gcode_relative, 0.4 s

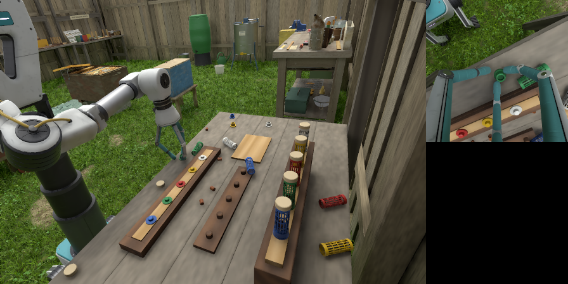R 410 230 817, 8 6 -99, 82 56 10, 29, tips 0 -21 199, 18 10 199, -18 10 199. Base. Camera 884 -370 1303, -41 76 -51, 90 43 -9

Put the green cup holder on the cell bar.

G91 G1 X2.1 Y0.9 Z13.8 A-0.7 B0.3 C3.0 S30.8
